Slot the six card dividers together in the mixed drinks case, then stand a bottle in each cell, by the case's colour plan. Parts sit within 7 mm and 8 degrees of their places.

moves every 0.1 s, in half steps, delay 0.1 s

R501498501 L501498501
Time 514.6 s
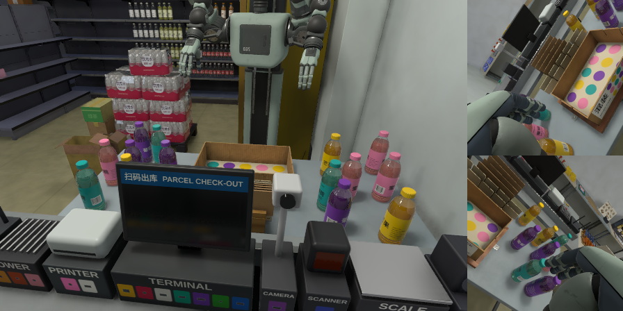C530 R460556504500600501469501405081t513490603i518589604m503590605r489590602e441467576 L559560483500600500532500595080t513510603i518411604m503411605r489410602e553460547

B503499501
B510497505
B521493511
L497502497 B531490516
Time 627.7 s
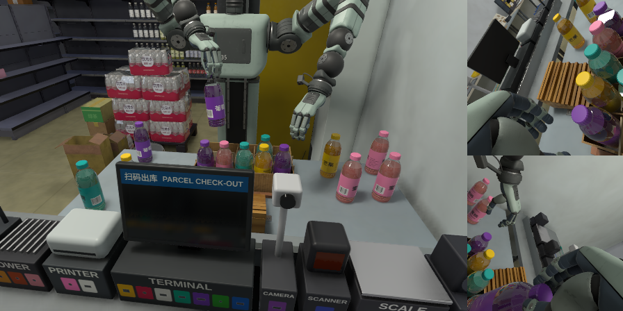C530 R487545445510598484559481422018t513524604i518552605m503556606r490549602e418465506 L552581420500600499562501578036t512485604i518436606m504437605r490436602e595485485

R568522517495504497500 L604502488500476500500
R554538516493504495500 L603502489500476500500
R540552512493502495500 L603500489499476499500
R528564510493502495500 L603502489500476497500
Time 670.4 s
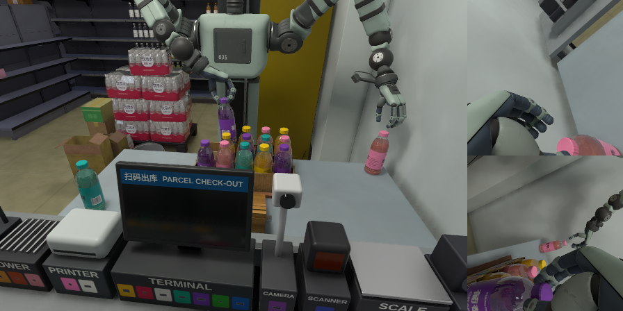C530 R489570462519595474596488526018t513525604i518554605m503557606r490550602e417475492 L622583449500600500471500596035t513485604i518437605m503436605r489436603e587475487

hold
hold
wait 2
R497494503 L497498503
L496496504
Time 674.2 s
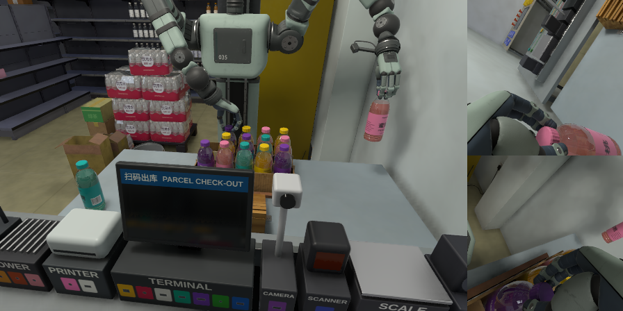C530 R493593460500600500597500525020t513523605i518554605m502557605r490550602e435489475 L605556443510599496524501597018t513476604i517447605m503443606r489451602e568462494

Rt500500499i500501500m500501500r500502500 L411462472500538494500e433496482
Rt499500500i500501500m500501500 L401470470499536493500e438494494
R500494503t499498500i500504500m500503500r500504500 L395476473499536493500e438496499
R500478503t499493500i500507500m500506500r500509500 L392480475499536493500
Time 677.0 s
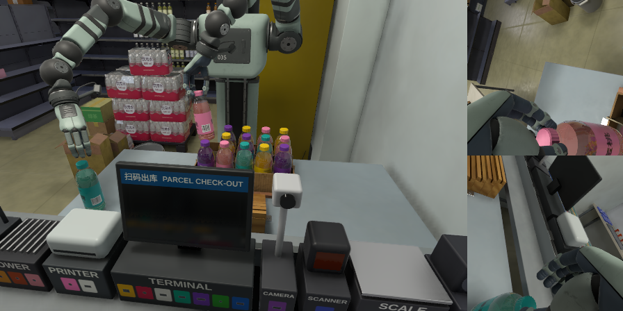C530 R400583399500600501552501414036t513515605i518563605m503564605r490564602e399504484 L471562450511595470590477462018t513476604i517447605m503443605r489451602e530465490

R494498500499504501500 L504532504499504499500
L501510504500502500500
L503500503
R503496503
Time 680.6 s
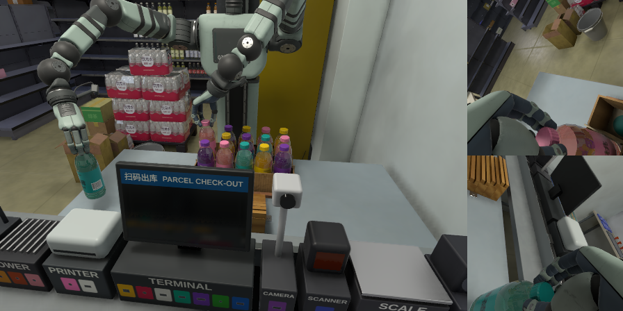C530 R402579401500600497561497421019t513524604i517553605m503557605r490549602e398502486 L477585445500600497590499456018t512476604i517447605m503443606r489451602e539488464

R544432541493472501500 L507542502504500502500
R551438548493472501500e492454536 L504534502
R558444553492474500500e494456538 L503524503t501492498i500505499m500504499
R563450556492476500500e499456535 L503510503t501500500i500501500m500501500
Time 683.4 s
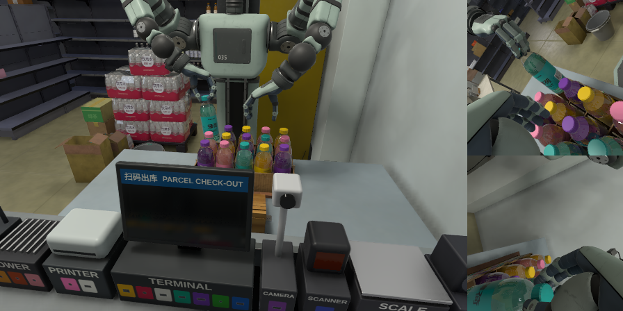C530 R474569464519594473596488526018t513524604i517553605m503556606r490548602e407475500 L519574437499600499595501470060t513497605i518425606m503424606r489424602e568478473

R500498503500500500500
hold
L501500501
hold
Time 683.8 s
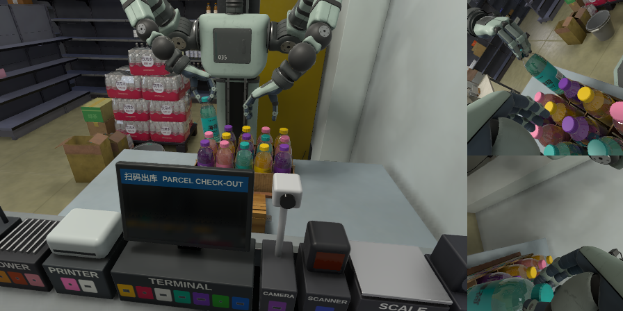C530 R474570464519594473596488526018t513524604i517553605m503556606r490548602e407475500 L520574437499600499595501470060t513497605i518425606m503424606r489424602e568479473

hold
R497496503 L500500503
hold
R499496501
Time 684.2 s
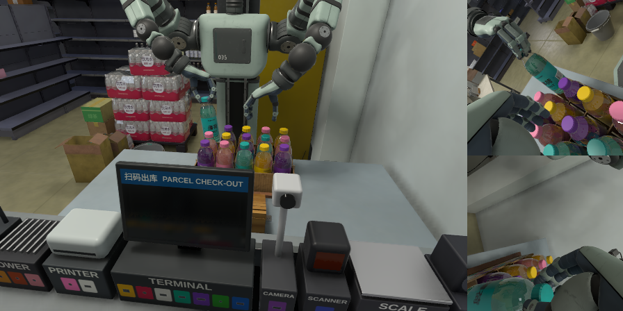C530 R474570464519594473596488526018t513524604i517553605m503556606r490548602e407475500 L520574437499600500595501470060t513497605i518425606m503424606r489424602e568479473

hold
L501498501
R501498501
R503508500
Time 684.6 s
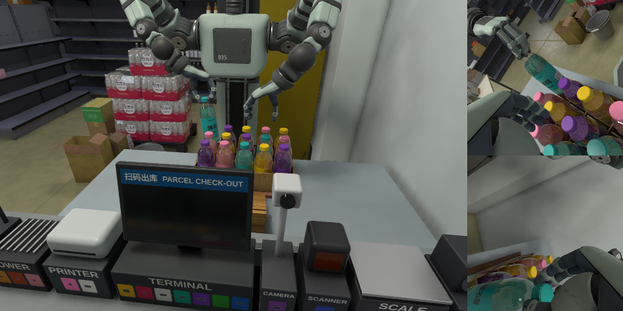C530 R474570464519594473596488526018t513524604i517553605m503556606r490548602e407475500 L520574437499600500595501470060t513497605i518425606m503424606r489424602e568479473

R503520497
R503522497
R503516497
R498506504
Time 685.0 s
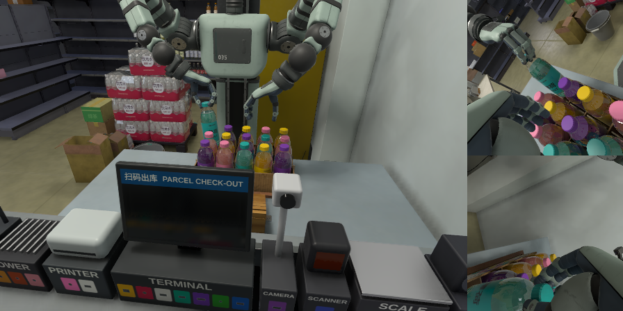C530 R474575463519595473596488526018t513524604i517553605m503556606r490548602e408478496 L520574437499600500595501470060t513497605i518425606m503424606r489424602e568479473

R492502515t499515496i500492498m501490495r500499500
R488500519
R488502516
R495508507
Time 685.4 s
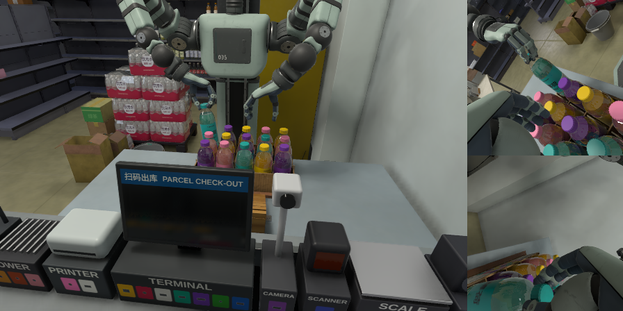C530 R472576466519594473596488526019t512523605i518552605m504556605r490548602e406478497 L520574437499600499595501470060t513497605i518425606m503424606r489424602e568479473

R503514500t500517495i500494498m500491496
R504510499
hold
hold
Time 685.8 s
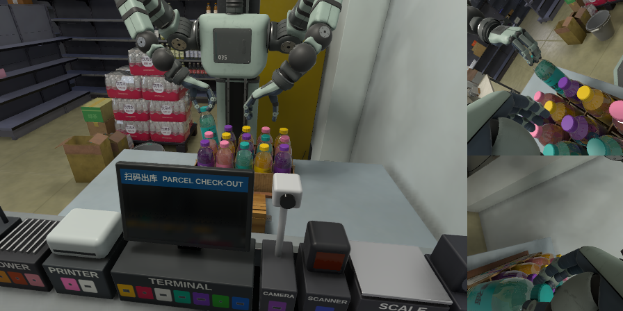C530 R473578465519594473596488526019t512523605i518552605m503556605r490548602e407480495 L520574436499600500595501470060t513497605i518425606m503424606r489424602e568479473

hold
R504500499505500503500
R510504494512500508500
R518510490519500515500
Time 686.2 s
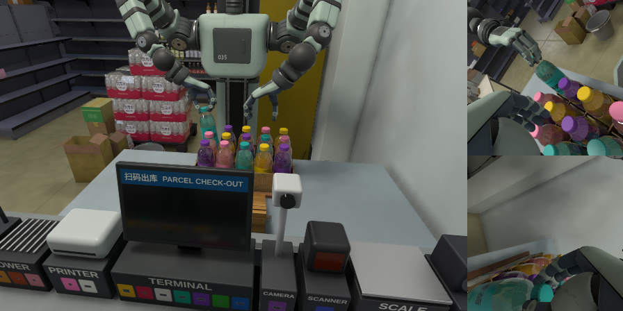C530 R474579465517596478596489526019t512523605i518552605m503556605r490548602e409480493 L520574437499600499595501470060t513497605i518425606m503424606r489424602e568479473

R522516489524500518500
R523518487529500520500
R519520488527500519500
R515530492518500514500
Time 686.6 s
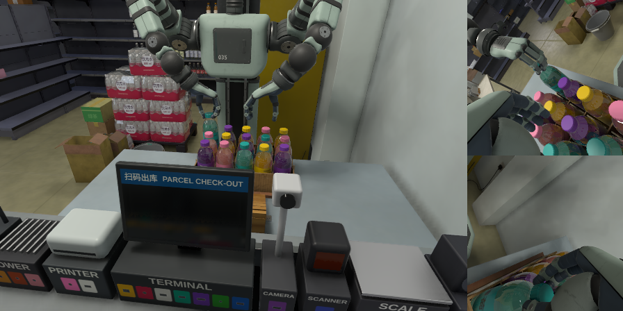C530 R478584462503600497597498525018t512523605i518552605m503556605r490548602e421481485 L520574437499600500595501470060t513497605i518425606m503424606r489424602e568479473

R509542498
R504540502501500501500
R500532503t500513497i500495499m501493497
R499516501t500504499i500498500m500498499
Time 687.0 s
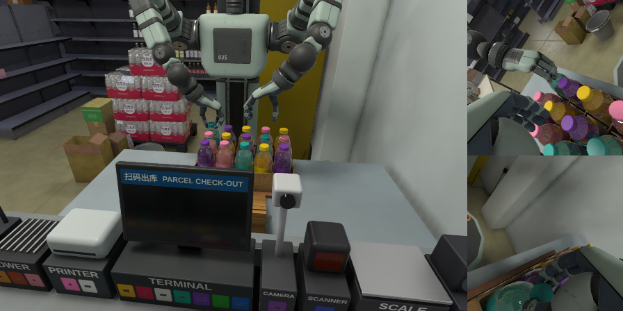C530 R479593462499600501597500524018t512523605i518552605m503556605r490548602e425487479 L520574437499600499595501470060t513497605i518425606m503424606r489424602e568479473

R500504503t500499500i500501500m500501500
R499500501r500501500
Rt500499500i500501500m500501500r500502500
Ri500501500m500501500
R500496503t500498500i500503500m500503500r500504500
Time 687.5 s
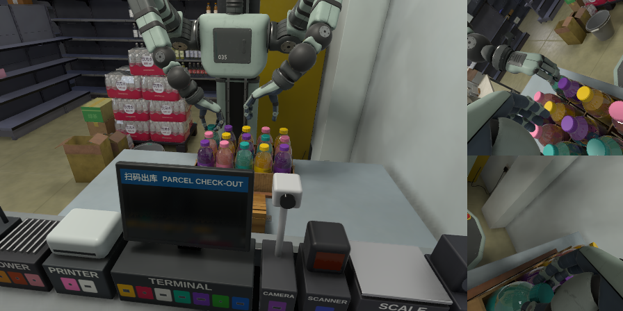C530 R478594462500600500597500525023t513520605i518554605m503557605r490549602e425488478 L520574437499600499595501470060t513497605i518425606m503424606r489424602e568479473

R500482503t500494500i500508500m500506500r500509500
R500464503t500493499i500509500m500506500r500510500
R500440503t500496500i499507500r500511500
R494422500500502500500t500501500i499501500m500499500r500505500
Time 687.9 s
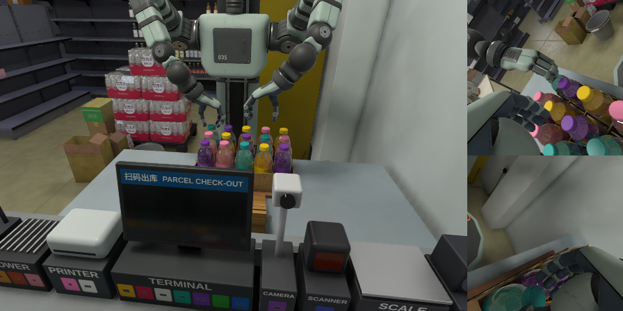C530 R478586462500600500597500525036t513515604i518562605m503564605r490559602e424482482 L520574437499600500595501470060t513497605i518425606m503424606r489424602e568479473

R474422491500506500500t500499500i499502500m501501500r500505500
R450434480500512500500t500496500i500505500m501504500r500507500
R431456471500516500500t500492500i500509500m500509500r500510500
R424472469500518500500t500490500i500511500m500511500r500511500
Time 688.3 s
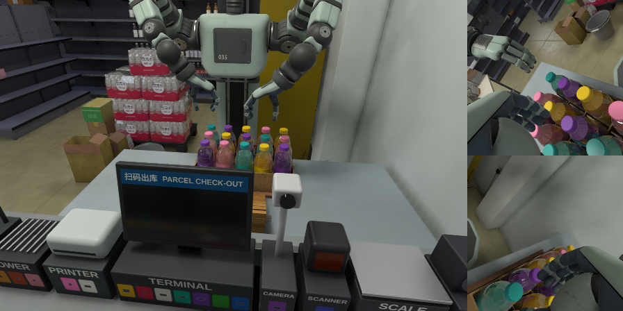C530 R470573458500600500599500517043t513512605i518567605m504567605r490568602e417475492 L520574437499600499595501470060t513497605i518425606m503424606r489424602e568479473

R438482475500514500500t500491500i500509500r500508500
R457488482500510500500m500505500r500505500
R478492490
hold
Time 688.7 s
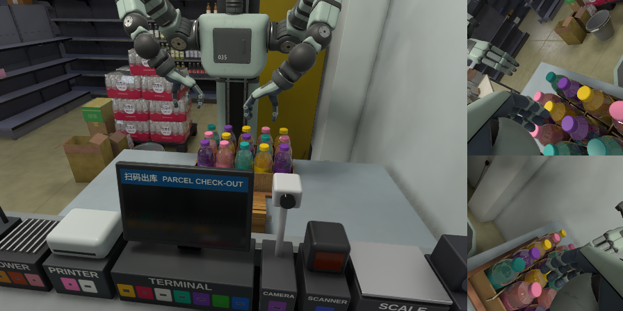C530 R460570453500600500600500509060t513503605i518576605m503575605r490576602e412475496 L520574437499600499595501470060t513497605i518425606m503424606r489424602e568479473

hold
hold
R500500503
hold
R500500503
R500500503
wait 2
L520500498500492500500
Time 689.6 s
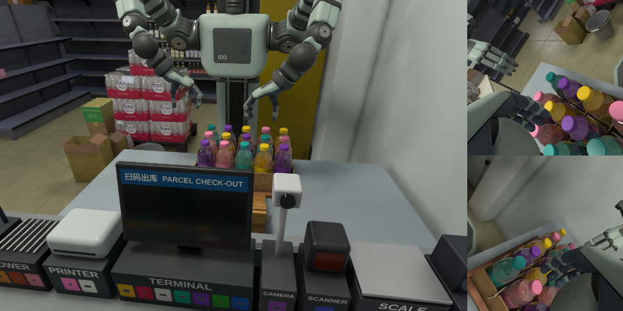C530 R460570453500600500600500509060t513503605i518576605m503576605r490576602e412475496 L520574437499600499595501470060t513497605i518425606m503424606r489424602e568479473

L546500494500484500500
L574498490500474500500e553502520
L594498488500468500500
L606498486500462500500
